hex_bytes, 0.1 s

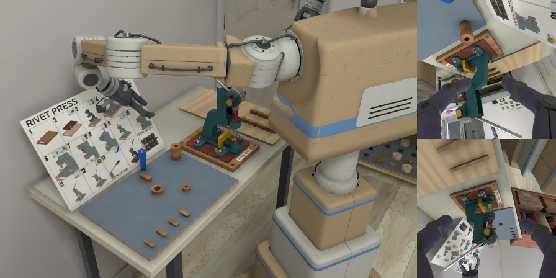R 274 531 1302, -39 89 -23, 51 0 -86, 89, tips 0 -53 146, 0 53 146. L -192 638 1116, 56 70 44, -46 -17 87, 40, tips 0 29 146, 0 -29 147. Base. Camera 853, 0 56 83, 100 0 0

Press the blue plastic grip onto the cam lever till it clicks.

8008008008008008004998008008008008008008CD7BC81C75078C706AD3800800800800800800800800800
